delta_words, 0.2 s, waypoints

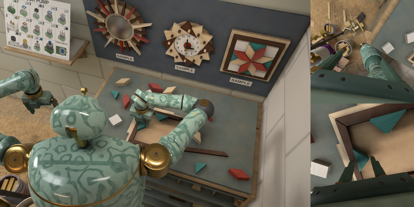R -60 1063 698, 0 100 0, 95 0 -32, 47. L -497 889 645, 0 100 0, 100 0 -2, 110. Base. Camera 1136, 1 79 61, 100 -1 0

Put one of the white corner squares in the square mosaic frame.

R left 21 up 10 near 5 tipright 1 L left 27 down 38 away 23 tipaway 0 B500500500
